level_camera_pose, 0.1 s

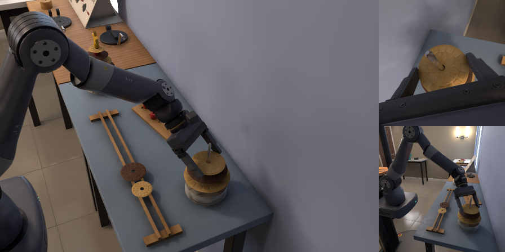R 71 746 727, 61 71 -36, -51 0 -86, 92. Base. Camera 1745, 2 65 76, 100 -3 0
R518687432561571464449500414092 B500500500

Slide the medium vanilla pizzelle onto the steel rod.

R518686432561570464449500414089
